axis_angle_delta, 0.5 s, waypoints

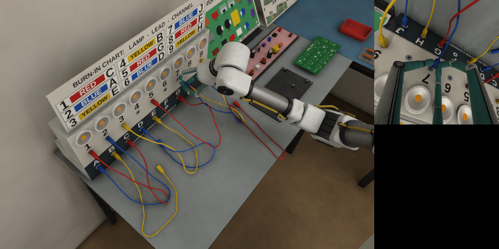R 689 -349 156, 61 -7 -79, 12 99 0, 7, tips 0 -13 199, 4 7 197, -4 8 197. Base. Camera 266 264 957, 32 -48 -82, -82 -57 1

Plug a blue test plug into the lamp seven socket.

position: 1.9 0.0 -0.1; rotation: 0.08 0.16 -0.98 4.8; gripper: 1.9; thumb: 0.0 2.4 -0.9; index: -2.0 -1.7 -1.1; middle: 2.0 -1.7 -1.1
base: 0.0 0.0 0.0
